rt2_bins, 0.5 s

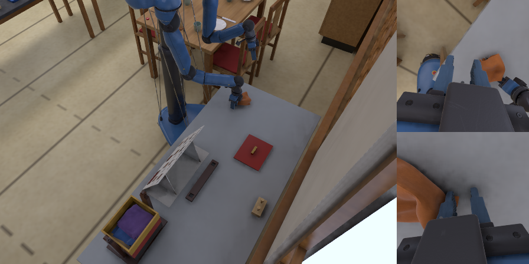R 429 -24 15, 0 -5 -100, 0 -100 5, 27. L 402 251 242, 34 0 -94, 48 -86 17, 31. Base. Camera 957 -1233 1531, -33 48 -82, 83 56 0

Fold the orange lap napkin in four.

0 132 110 129 128 128 99 183 128 128 128 128 128 128 171 128 128 128
